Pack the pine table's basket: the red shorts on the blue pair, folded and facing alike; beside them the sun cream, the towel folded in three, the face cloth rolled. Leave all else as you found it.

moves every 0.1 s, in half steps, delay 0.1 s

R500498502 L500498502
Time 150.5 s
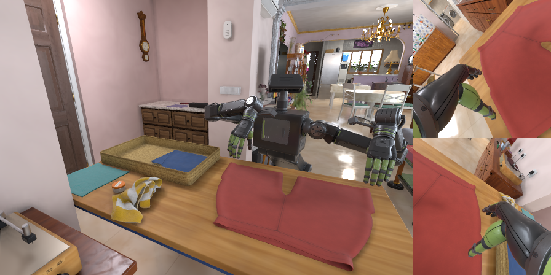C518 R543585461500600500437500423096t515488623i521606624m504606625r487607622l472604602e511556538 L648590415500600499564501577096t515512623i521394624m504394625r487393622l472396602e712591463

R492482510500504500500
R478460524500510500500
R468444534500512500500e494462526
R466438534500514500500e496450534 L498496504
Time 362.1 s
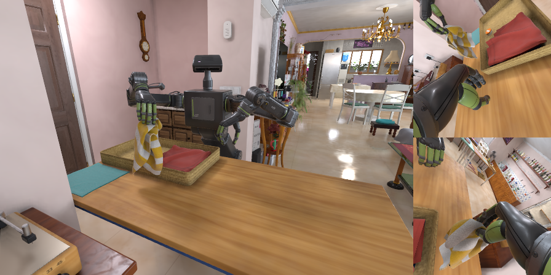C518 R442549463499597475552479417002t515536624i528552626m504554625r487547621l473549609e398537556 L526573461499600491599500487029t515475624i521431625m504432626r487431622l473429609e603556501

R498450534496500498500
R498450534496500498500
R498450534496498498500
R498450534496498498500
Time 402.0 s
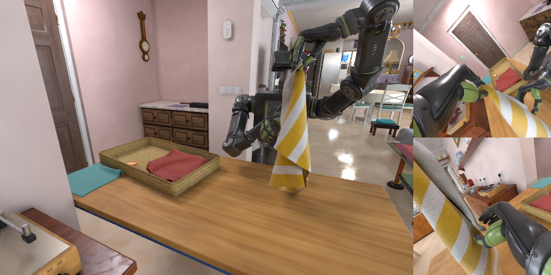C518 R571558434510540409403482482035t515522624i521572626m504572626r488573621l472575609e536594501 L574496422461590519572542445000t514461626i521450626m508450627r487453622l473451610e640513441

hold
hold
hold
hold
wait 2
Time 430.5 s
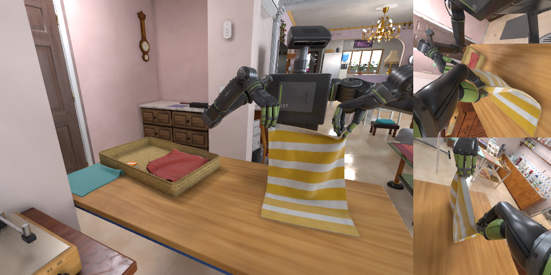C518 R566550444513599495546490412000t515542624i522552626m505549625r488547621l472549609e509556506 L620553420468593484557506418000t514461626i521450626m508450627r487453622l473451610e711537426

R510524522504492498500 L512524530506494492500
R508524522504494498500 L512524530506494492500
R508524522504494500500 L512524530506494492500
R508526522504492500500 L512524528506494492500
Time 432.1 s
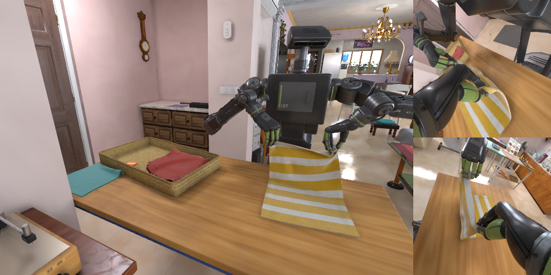C518 R574575461517598511559498419000t515542624i522553626m505549626r488547621l472549609e510570522 L629578443493600496571502429000t514461626i521450626m508450627r487453622l473451610e720538434

R506532524504496498500 L506530520506494490500
R504530522504498498500 L506530520506494488500
R500530512506504500500 L504530510506494490500
R498532500506510504500 L500530498506496492500
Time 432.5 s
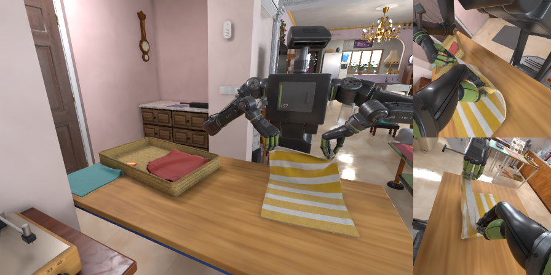C518 R575582465519597514560500420000t515542624i522553626m505549626r488547621l472549609e511573528 L631585447500600500574500433000t514461626i521450626m508450627r487453622l473451610e720540434

R496532494508512504500 L498530492506498494500
R496530492508514504500 L498530492504498494500
R496530492506514504500 L500530492504498494500
R496530494506514504500 L500528492506498494500
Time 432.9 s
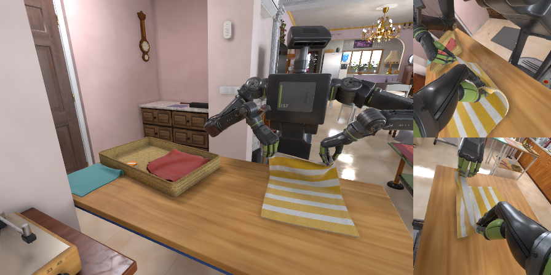C518 R575589463518597518552506415000t515542624i522553626m505549626r488547621l472549609e512575529 L630591445504600504575500434000t514461626i521450626m508450627r487453622l473451610e718544433

R496530494506514504500 L498528492506498494500
R494532494506514506500 L498530494506498494500
R494530492506514506500 L498530492506496494500
R496530492506514504500 L498530490504496494500
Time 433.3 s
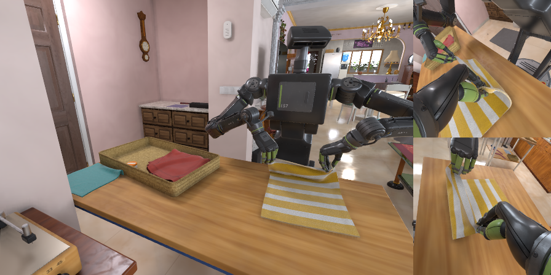C518 R574597461518596521542512410000t515542624i522553626m505549626r488547621l472549609e514577530 L630598444508599509576500435000t514461626i521450626m508450627r487453622l473451610e716547433

R494528484506516506500 L496528484504498494500
R490528478506520508500 L494526478504500496500
R488526474506522510500 L492524476504500496500
R488526472506522510500 L492524476504500496500
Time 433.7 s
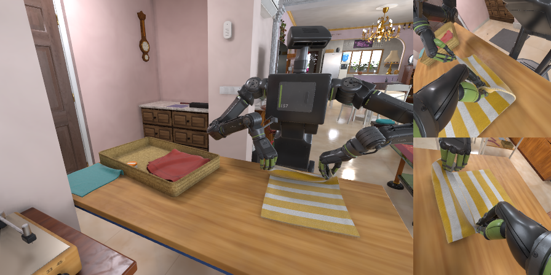C518 R572603457516596523529518406000t515542624i522553626m505549626r488547621l472549609e517580528 L628604440510599512576500436000t515461626i521450626m508450627r487453622l473451610e712550432

R490524474506522510500 L492524474502500496500
R490524474506522510500 L492524474502500496500
R490524474506522510500 L492524476502500496500
R490522476504520508500 L492522478502500498500
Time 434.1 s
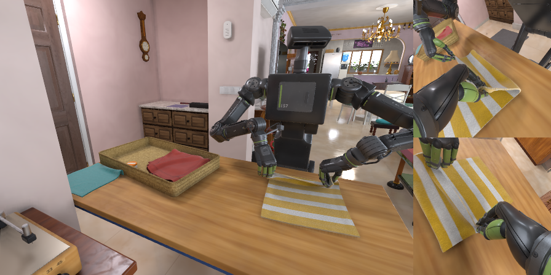C518 R570609451514596526512524404000t515543624i522552626m505549626r488547621l472549609e520581524 L627610434513598515576500435000t515461626i521450626m508450627r487453622l473451610e708554430

R492512486502512506500 L494514486502500498500
R496504498
hold
hold
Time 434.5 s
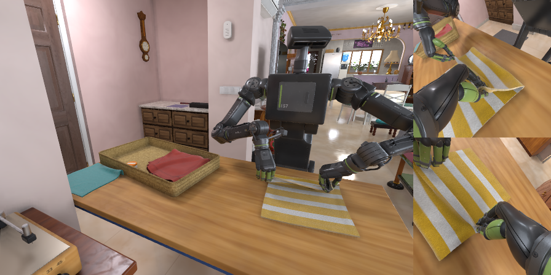C518 R569612448512596527504526404000t515543624i522552626m505549625r488547621l472549609e522582521 L625612431514598517576500435000t515461626i521450626m508450627r487453622l473451610e704556429

L502490506498502500500
L502484510496506502500
R500498504 L502482514494508504500
L500482514496508504500e506488498
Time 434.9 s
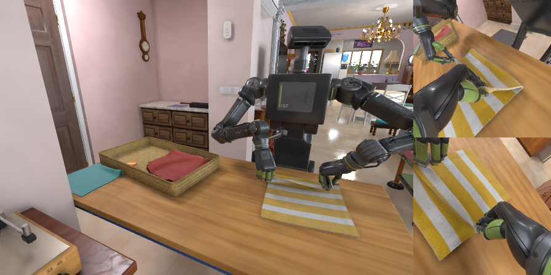C518 R569612448512596526504526404000t515543624i522552626m505549625r488547621l472549609e522582521 L626610432513598514574500433000t515461626i521450626m508450627r487453622l473451610e705555429

R502498504500500498500 L500482514496508504500
L500484514496510502500
L502484514496510502500
R500498504 L500484514496508504500
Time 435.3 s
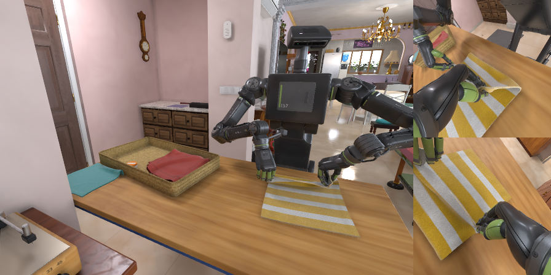C518 R569612449513596526504526404000t515543624i522552626m505549625r488547621l472549609e523582521 L626607435512599510570499428000t515461626i521450626m508450627r487453622l473451610e706553429

R502500504500502500500 L502494512498510502500
R502504504 L504504512500512500500
R500506504498504500500 L504510512500512500500
R500506502 L504512512500512500500
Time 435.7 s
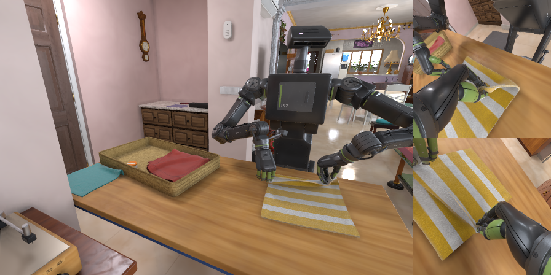C518 R570612449514596526503526404000t515543624i522552626m505549625r488547621l472549609e523583521 L626607437511599508564499423000t515461626i521450626m508450627r487453622l473451610e706553429

R500506502500502500500 L504512512500512500500
R502506504500502500500 L504510510500512500500
R500504504500502500500
L502500504
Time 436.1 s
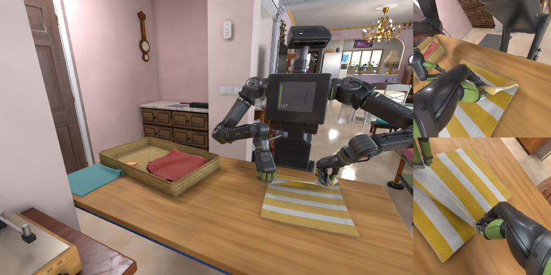C518 R570614449514596526501526403000t515543624i522552626m505549625r488547621l472549609e523583523 L627610439511599507557500418000t514461626i521450626m508450627r487453622l473451610e705555429

hold
hold
R498496500t504529485i497480491 Lt504465483i498519491
Rt502517491i498489495m500500497r499507501l498506501 L502500500t503477490i499509496m496504497r499493501l498493501
Rt500494499i499508500m499517502r499517502l498517502 Lt501501497i500490500m497489499r499480502l497482501
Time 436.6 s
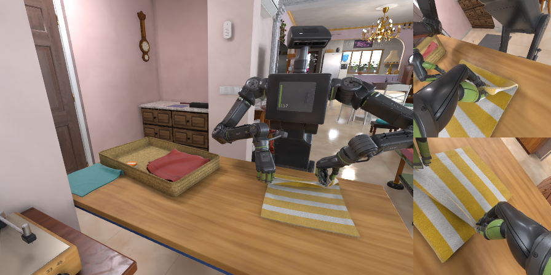C518 R570614449514596526501526403000t515543624i522552626m505549625r488547621l472549609e523583523 L627610439511599507557499418000t514461626i521450626m508450627r487453622l473451610e705555429

R498498500t500478500i499521499m499525500r499528502l499524501 L502498500t500520499i500482500m497477499r498471501l499474500
R498498498t500474501i499522499m500523500r500520500l502521499 L502496498t501523500i500479500m499480500r501482499l501481499
Ri499517499m500513499r501509498 L502496498t500520500i500483499m499487499
R500496500t500492500i500507499r501504498l501506499 L502498500t500507500m499493500r502496499l501495499
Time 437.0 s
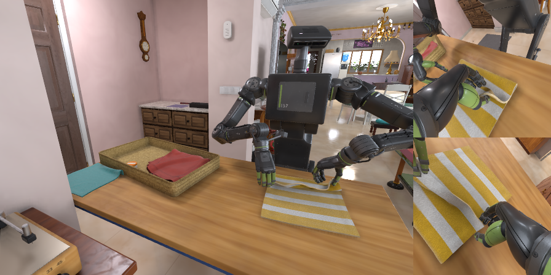C518 R570614448514596526501526403036t515522624i521572625m504573625r487573623l472574610e523583522 L628610438511599507557499418034t515479625i521430626m504429626r486428622l471426610e705555429

R498496500i500501500m500501500 Li500496500m500496500
L500498500i500499500m500498500
R498496500 L502496498
R490486496496500502500 L510488490500492502500
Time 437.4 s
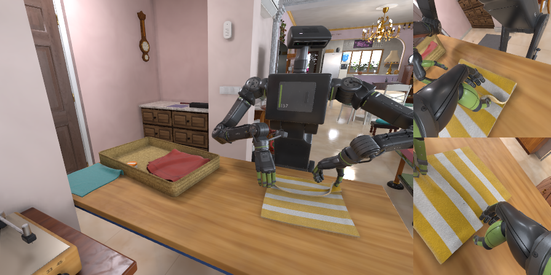C518 R569614448514596526501526403043t515518624i521576625m504576625r487575621l472577610e523583522 L628610438511599507557499418043t515482625i521424625m504425625r488424622l472423609e705554429

R482476494490500504500 L518480482498484502500
R480472496488500506500 L520476478498482502500
R480472496490500506500 L520474478498482504500
R478472494490500504500 L522474476498480504500
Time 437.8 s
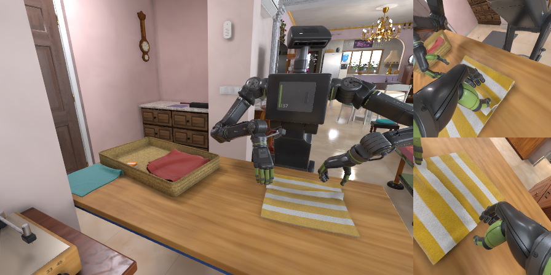C518 R566609446511597520500520402043t515518624i521575625m504576625r487576621l472577610e521582522 L632606433509599508566500425042t515482625i521425625m504425625r488424622l472423609e710551431

R478474492490498504500 L518476476496478502500
R486480484490498504500 L508480474496474502500
R494486474492500504500 L498484470496470502500
R498488468494502504500 L492486470496466500500
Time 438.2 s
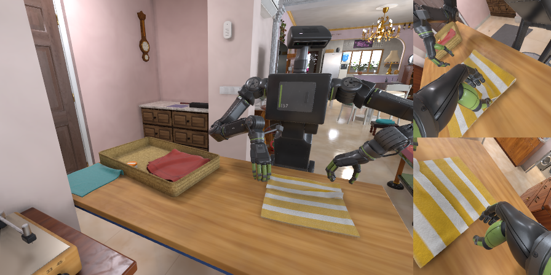C518 R562605443508599513501513401043t515518624i521575625m504576625r487576621l472577610e519580522 L635601427505600506578500438042t515482625i521425625m504425625r488424622l472423609e717546434

R498488468494502504500 L490484470496466500500
R498488468494500504500 L492484470496466502500
R496488468494500504500 L492486470494466502500
R498488470492500504500 L492486470494466502500
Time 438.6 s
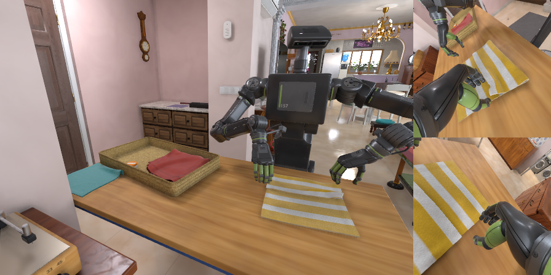C518 R561602435505600509500509400043t515518624i521575625m504576625r487576621l472577610e521579517 L633599420503600505592499460042t515482625i521425625m504425625r488424622l472423609e719544435

R496488470492500504500 L492484470496466502500
R498486468494500504500 L492484472496464500500
R498486468494500504500 L490484472496464500500
R496488468492502504500 L490484470496466502500
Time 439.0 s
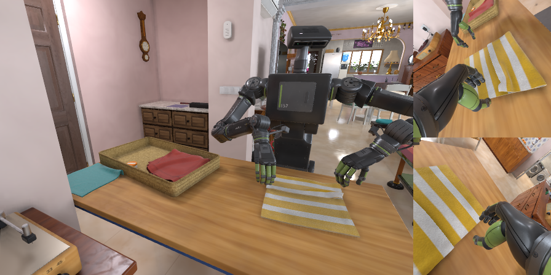C518 R561600427502600504499504400043t515518624i521575625m504576625r487576621l472577610e522578512 L631596413502600503599499486042t515482625i521425625m504425625r488424622l472423609e721542436

R496490470492502502500 L490486470494466502500
R496496476496500502500 L486498472496466500500e496496494
R496504480 L480510474498468500500
R498510482 L478516474498468500500
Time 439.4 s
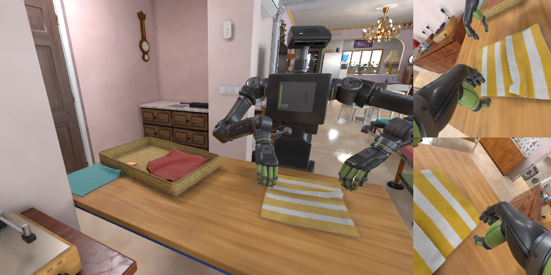C518 R560599421500600500499500400043t515518624i521575625m504576625r487576621l472577610e524577508 L628595406500600501599500512042t515482625i521425625m504425625r488424622l472423609e721541436

R496510482 L478516476500468500500
R496510480498502500500 L478516476500466500500
R498508482 L476516476498466500500
R498508482 L476516474498468498500
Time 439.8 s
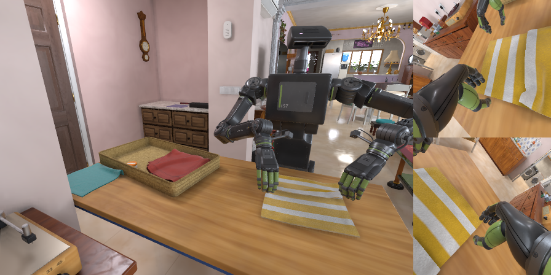C518 R559602416500600500498500400043t515518624i521575625m504576625r487576621l472577610e525577505 L623599400500600501593500536042t515482625i521425625m504425625r488424622l472423609e718544433

R496508482 L478516474498468498500
R496510482 L478516474498466500500
R498510482 L478516476500466500500
R498510482500502500500 L478516476500468500500
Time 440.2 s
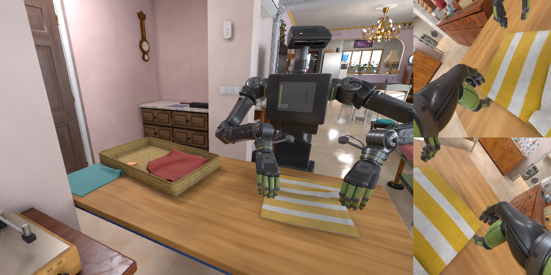C518 R559604411500600500498500400043t515518624i521575625m504576625r487576621l472577610e527576503 L618603394500600501582499558042t515482625i521425625m504425625r488424622l472423609e712550431

R496508482 L478516476498468500500
R498508480 L478516476498468500500
R498508482 L478514476498470500500
R498504490 L486506486498480500500
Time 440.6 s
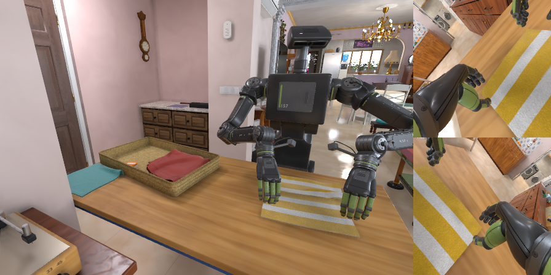C518 R559607407500600501497501400043t515518624i521575625m504576625r487576621l472577610e529576500 L614607388500600501566500575042t515482625i521425625m504425625r488424622l472423609e704556429

hold
hold
hold
hold
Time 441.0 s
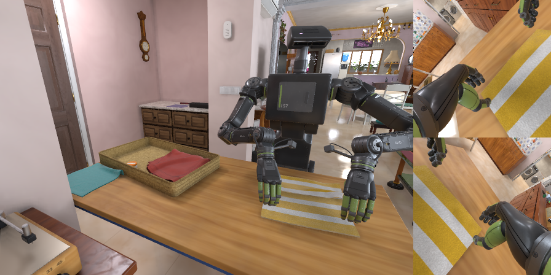C518 R558607406500600500497500400043t515518624i521575625m504576625r487576621l472577610e530576499 L612608386500600500561500579042t515482625i521425625m504425625r488424622l472423609e701558428

hold
L498498502
R498498500 L496498502
L496498502500500498500
hold
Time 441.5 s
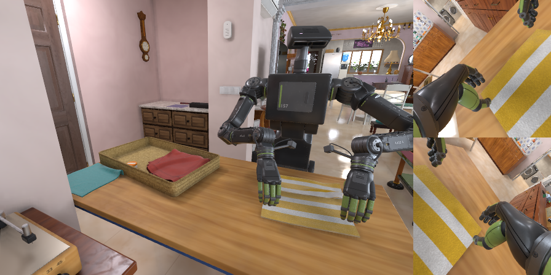C518 R558607406500600500497500400043t515518624i521575625m504576625r487576621l472577610e530576499 L612608386500600500561500579042t515482625i521425625m504425625r488424622l472423609e701558428

hold
hold
R500510504498500500500 L500508504500500502500
R502522504 L500518504498500502500
R502526504498500500500 L500522504498500502500
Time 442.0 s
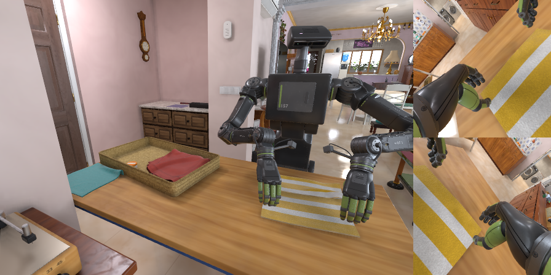C518 R558608405500600500497500400043t515518624i521575625m504576625r487576621l472577610e530576499 L612609386500600500561500579042t515482625i521425625m504425625r488424622l472423609e701558428

R502524504496500500500 L498524506498500502500
R502526504 L498524506496500502500
R502524504498500498500 L500522506
R502512502 L500510504
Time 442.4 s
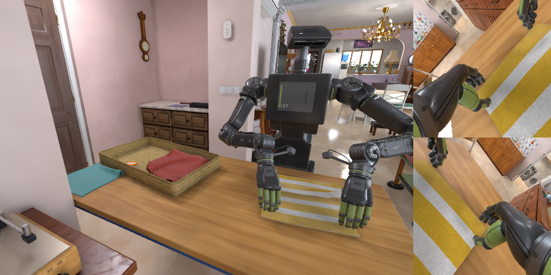C518 R559614406499600498497498400043t515518624i521575625m504576625r487576621l472577610e531579502 L612614387499600498561502579042t515482625i521425625m504425625r488424622l472423609e701561430

R500502504498500500500 L500502502
hold
hold
R498498502
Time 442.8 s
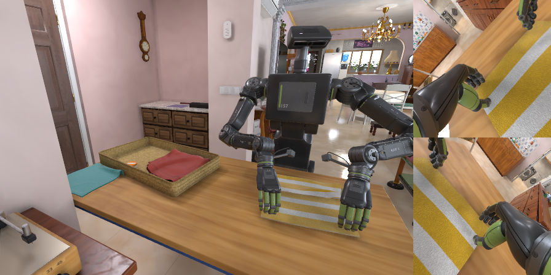C518 R559616406500600497497497400043t515518624i521575625m504576625r487576621l472577610e532579503 L612616387498600498561502579042t515482625i521425625m504425625r488424622l472423609e701562430

R498502500 L500500502
R498504500 L500504502
R500506502 L498506502
R500506504 L498506502
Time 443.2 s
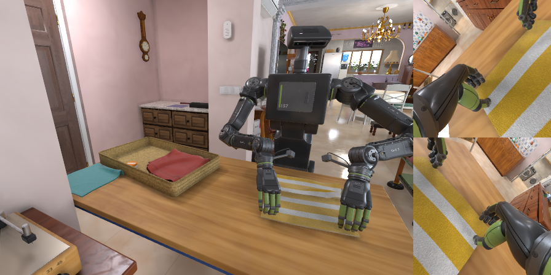C518 R559617406500600497497497400043t515518624i521575625m504576625r487576621l472577610e532579502 L612617387499600498561502579042t515482625i521425625m504425625r488424622l472423609e701562431

R500506502 L500506504
R498506502 L500506504
R500506502 L500506502
R500506502 L498506502
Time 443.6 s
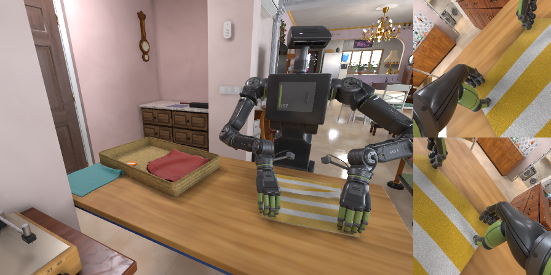C518 R559619406500600497497497400043t515518624i521575625m504576625r487576621l472577610e532580503 L612619387498600498561502579042t515482625i521425625m504425625r488424622l472423609e701563431

R500506502 L500506502
R500498502 L500498502
Lt501499500
hold
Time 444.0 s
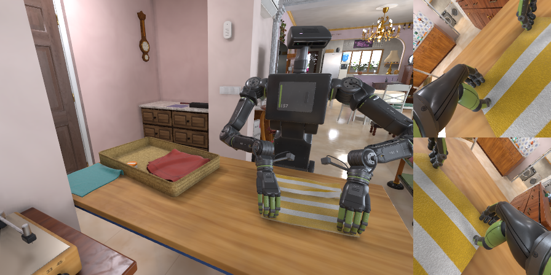C518 R559619406500600497497497400043t515518624i521575625m504576625r487576621l472577610e533580503 L612619387498600498561502579043t515482625i521425625m504425625r488424622l472423609e700563431

L500498502
Rt500501500
hold
R498498502t500501501
R498500502 L500502502t500499499
R498502502
R500506502 L500504502
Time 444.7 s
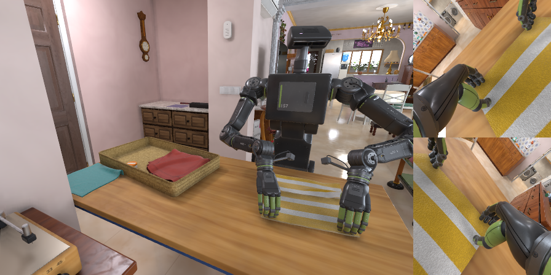C518 R559619405500600497497497400042t515518625i521575625m504575625r487576621l472577610e532580503 L612619387498600498561502579042t515482624i521425625m504425625r488424622l472423609e700563431

hold
R498506502502500500500 L500504502t500499500
Rt500501499 L500506500t500499501i500500501
hold
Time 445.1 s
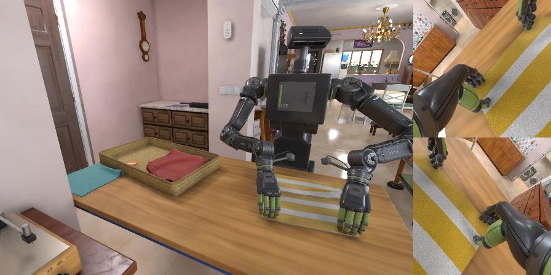C518 R559620405500600497497497400043t515518625i521575625m504575625r487576621l472577610e533580502 L612619387498600498561503579042t515482624i521425625m504425625r488424622l472423609e700563431

L500506502500500500500m500499501
L500506502t500498500
hold
Rt500505500i500496500m500495500r500496500l500497500 Lt500494500i500506500m500504500r500505500l500505500
R498506504i500495500r500495500 L502506504m500505500
R498506508m500495500l501496500 L502506506i500507500m500505500r500506500l501505500
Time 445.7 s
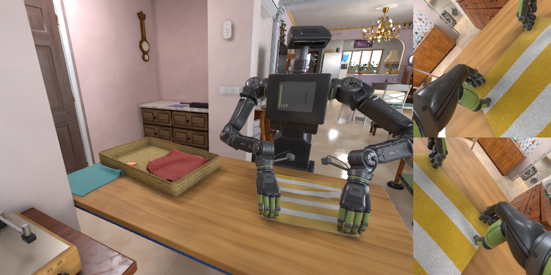C518 R559620405500600498497498400040t515519624i521574625m504573625r487574621l472576610e533580502 L612619387498600498561503579039t515481625i521427626m504427625r488426622l472425609e700563431

R500506510t500505500i500495500m500495500r500495500l501496500 L504506508t500495500i500507500m500505500r500506500l501505500
R498508510i500495500m500495500r500495500l500496500 L506506508t500495500i500508500m500505500r500506500l500505500
R498508510t500504500i500495500m500495500l500496500 L506508508t501495500i500508499m500505500r500506500l500505500
R498508510t500504500i500495500m500495500r500495500l500495500 L506508508t500494500i500509499m500505500r500506500l500505500
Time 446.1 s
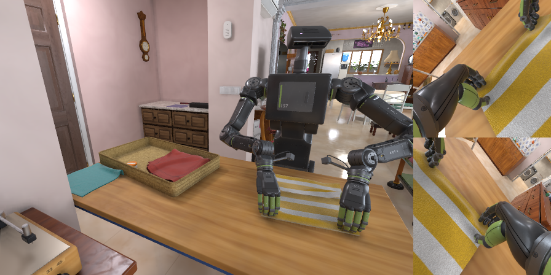C518 R559620406500600497497497400030t515523624i521568625m504568625r488567621l472571610e532580503 L612619388498600498561503579028t515476625i521434626m504433625r488434622l472432609e701563431

R498508510t500504500i500495500m500495500r500495500l500495500 L506506508t501494500i500508499m500505500r500506500l500505500
R498508510t501504500i500494500m500495500l500494500 L506506506t501494500i499507500m500505500r500506500l500505500
R498508510t501504500i500494500m500495500r500495500l500494500 L506508506t501494500i499507500m500505500r500506500l500505500
R496508510t501504500i500493499m500495499r500495500l500494500 L506508506t501493500i499508499m500505500r500506500l500505500
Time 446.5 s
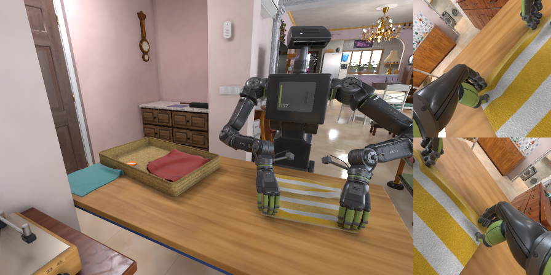C518 R560620408500600497497497400022t514527624i521564626m504563626r488562621l472565610e532581504 L613619389498600498561503579017t515471625i521440627m504439625r488441622l472438609e702563432

R496510510t501504500i500492499m500494499r500495500l500494500 L506508508t500493500m500505500r500506499l500505500
R498508512t500504500i500493499m500495500r500495500l500494499 L508508508t500493500i500504499m500506500r500506499l500505500
R498508512t500504500i500494499m500496500r500495500l500494499 L508508508t500492500i500502499m500506500r500506500l500505500
Rt501504500i499494499m500496500r500495500l500494500 Lt500492499m500506499l500506500
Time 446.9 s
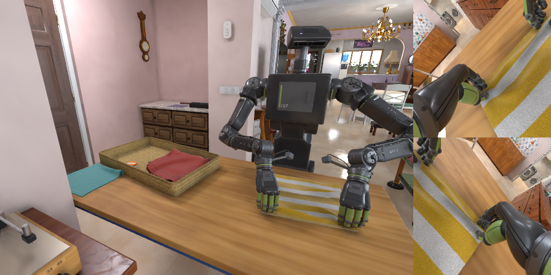C518 R560620409500600497497497400010t514532624i522558626m504557625r487556622l472557609e532581505 L614619390497600498561503579007t515466625i521443627m504444626r488448621l472444609e703563432

R496508508t501504501i499494500m500495500r500495500l500495500 L506508506t500491499m500507499r500504500l500506500
Rt501504500i499494500m500495500r500495500l501495500 Lt501485495i499510497m500505497
R496510506t501505500i500492499m500494500r500495500 Lt503474489i499517494m500508495
Rt500507499i500491497m500494499 L506508504t505464483i498523491m501512494
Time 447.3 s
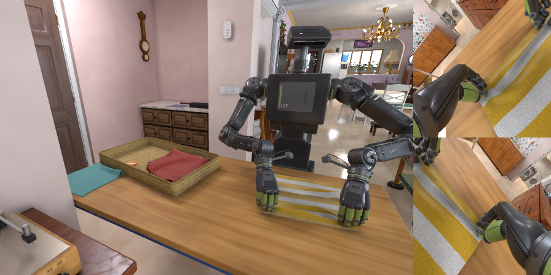C518 R560620409500600497497497400005t515534625i521555627m504553626r487550622l472550609e531581506 L614619390497600498561504579003t514462625i521443627m504445627r488453622l472450609e703563432

Rt500503499i500495498m500498499l500499500 Lt505466483
R496510508t501515496i499490497m500496498
Rt503527490i498485494m501492496
Rt504536484i497480491m501490495
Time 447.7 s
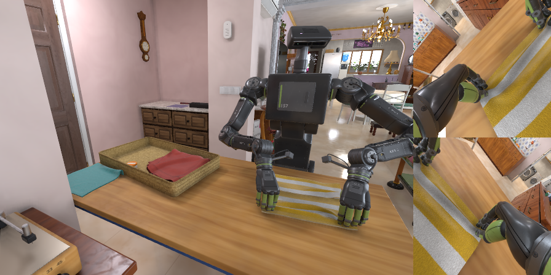C518 R560620409500600497497497400002t515534625i522551626m504552626r487547622l473549609e531581506 L614619390497600498561504579001t515461625i522445627m505445627r488453622l472451609e703563433

hold
hold
R498508504m500489495e492494500
Re472476494
Re460462490
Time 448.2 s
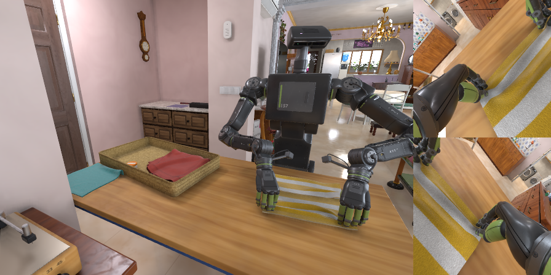C518 R560620409500600497497497400001t516536625i522552626m505551626r487547622l472549609e531581506 L614619390497600498561504579001t515461625i522445627m505445627r488453622l472451609e703563433

Re458456488
Re460454486
Re464452484
Re470450482
